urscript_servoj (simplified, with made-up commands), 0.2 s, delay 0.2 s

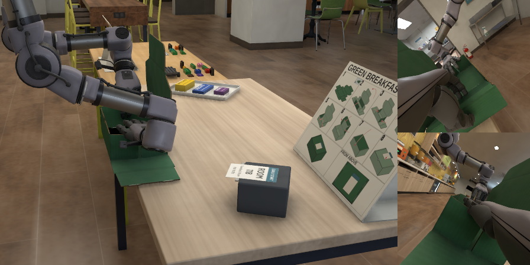R joints 5 4 65 70 -90 -101, 323 -101 813, -16 48 -86, 3 87 49, 29, tips 55 104 74, 30 143 97, 5 153 102, -20 145 97, -44 122 85. L joints -6 -5 99 39 -92 -89, 330 113 864, 0 -12 -99, -1 99 -12, 40, tips 15 -19 124, 23 -73 125, 5 -74 124, -11 -40 62, -27 -38 56. Torso joints 628. Base. Camera 157 -1343 1345, 26 90 -35, 96 -28 1
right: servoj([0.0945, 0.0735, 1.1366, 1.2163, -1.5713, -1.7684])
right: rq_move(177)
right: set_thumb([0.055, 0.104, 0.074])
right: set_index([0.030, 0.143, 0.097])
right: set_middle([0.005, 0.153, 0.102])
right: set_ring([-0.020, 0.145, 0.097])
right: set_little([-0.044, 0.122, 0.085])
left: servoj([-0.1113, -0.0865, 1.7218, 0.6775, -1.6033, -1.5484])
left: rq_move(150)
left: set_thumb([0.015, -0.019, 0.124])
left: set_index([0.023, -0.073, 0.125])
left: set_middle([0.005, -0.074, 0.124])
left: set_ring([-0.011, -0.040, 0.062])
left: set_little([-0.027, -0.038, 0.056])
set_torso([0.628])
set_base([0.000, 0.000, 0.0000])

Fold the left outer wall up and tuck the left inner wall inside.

right: servoj([0.1144, 0.0742, 1.0663, 1.2233, -1.5698, -1.7893])
right: rq_move(178)
right: set_little([-0.043, 0.122, 0.086])
left: servoj([-0.1084, -0.1107, 1.6853, 0.6064, -1.5770, -1.5714])
left: rq_move(203)
left: set_thumb([0.015, -0.031, 0.123])
left: set_index([0.023, -0.069, 0.125])
left: set_middle([0.005, -0.070, 0.124])
left: set_ring([-0.011, -0.040, 0.061])
left: set_little([-0.027, -0.039, 0.056])
set_torso([0.627])
set_base([0.000, 0.000, -0.0004])
